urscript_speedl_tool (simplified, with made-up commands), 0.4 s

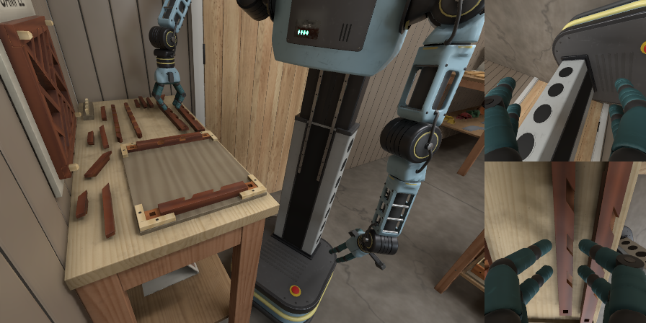R -252 299 866, 0 100 0, 85 0 53, 30, tips 19 -23 131, 19 23 131, -19 24 131, -19 -24 131. L 439 701 588, 5 80 60, -80 39 -45, 112, tips 19 66 131, 19 -66 131, -19 -66 131, -19 66 131. Base. Camera 1220, 3 52 85, 100 -6 0

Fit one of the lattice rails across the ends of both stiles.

right: speedl(in_tool([-0.005, 0.000, -0.001, 0.00, 0.00, 0.00]), a=5)
right: rq_move(186)
right: set_thumb([0.000, 0.000, 0.000])
right: set_index([0.000, 0.000, 0.000])
right: set_middle([0.000, 0.000, 0.000])
right: set_ring([0.000, 0.000, 0.000])
left: speedl(in_tool([0.000, 0.000, 0.000, 0.00, 0.00, 0.00]), a=5)
left: rq_move(0)
left: set_thumb([0.000, 0.000, 0.000])
left: set_index([0.000, 0.000, 0.000])
left: set_middle([0.000, 0.000, 0.000])
left: set_ring([0.000, 0.000, 0.000])
set_base([0.000, 0.000, 0.000])
